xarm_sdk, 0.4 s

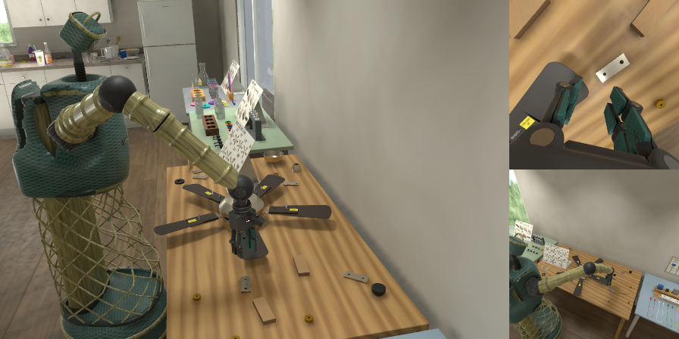R 795 -528 878, 0 0 -100, -70 -71 0, 48. Base. Camera 984 -1802 1708, -10 92 -39, 99 9 -4
arm.set_servo_cartesian([794.7, -527.7, 878.3, 179.9, 0.0, -44.5])
arm.set_gripper_position(361)
base.move(0.0, 0.0, 0.0)

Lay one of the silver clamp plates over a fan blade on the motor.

arm.set_servo_cartesian([799.5, -580.5, 847.2, 180.0, -0.2, -76.1])
